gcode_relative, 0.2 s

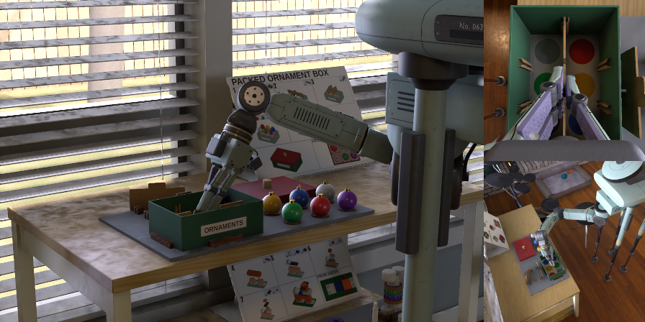R 716 125 70, -2 50 -87, 100 3 -1, 2. Base. Camera -664 948 558, 81 -54 -24, -55 -83 0

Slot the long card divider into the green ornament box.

G91 G1 X0.0 Y0.0 Z0.0 A-0.2 B-0.2 C0.0 S17.0
